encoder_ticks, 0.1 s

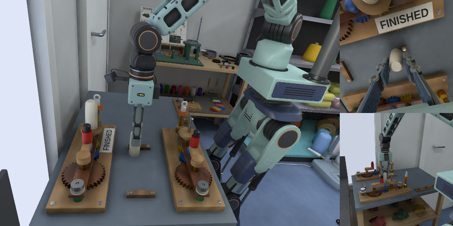R joints -40 56 -21 85 25 44 10, 537 256 66, 0 0 -100, 0 -100 0, 31. Torso joints 425. Base. Camera 572 824 447, -19 -87 -46, -98 14 15
1588,2682,1813,3012,2331,2550,2161,31,425,0,0,2048

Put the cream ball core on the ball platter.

1588,2682,1813,3012,2331,2550,2161,19,425,0,0,2048
